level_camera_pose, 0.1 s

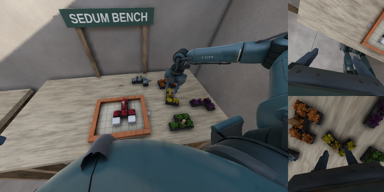R 175 420 439, 0 100 -1, 74 0 -68, 48. L -435 261 61, 0 100 0, 94 0 34, 110. Base. Head -20 48. Camera 1356, 0 74 67, 100 0 0
R544605360500600499574500432048 L391565265500600500594500534110 B500500500 E500500

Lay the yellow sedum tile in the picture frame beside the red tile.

R544608360500600500574499432048
